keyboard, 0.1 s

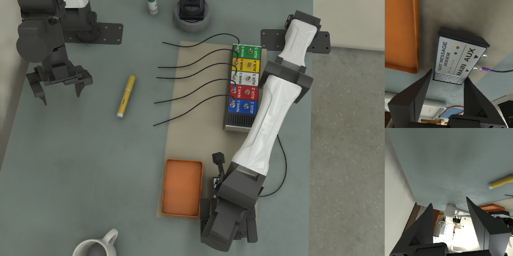R -327 823 328, 2 76 -65, 86 31 39, 75. L 73 908 59, 0 96 -29, 100 0 1, 73. Camera 929, -1 96 29, 100 1 0

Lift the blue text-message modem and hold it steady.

-
